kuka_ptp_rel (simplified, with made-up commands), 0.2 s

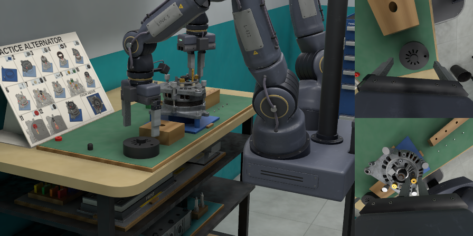R joints -47 27 -15 98 -11 67 71, 392 -18 168, 0 0 -100, -53 -85 0, 20. L joints 14 13 3 111 -25 54 -107, 389 317 86, 0 0 -100, -94 35 0, 110. Torso joints 499. Base. Camera -387 1596 547, 44 -85 -28, -89 -46 1

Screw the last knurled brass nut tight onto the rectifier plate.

R: PTP_REL {A1 3.80, A2 -0.25, A3 5.08, A4 -0.18, A5 -2.24, A6 0.61, A7 -21.94}
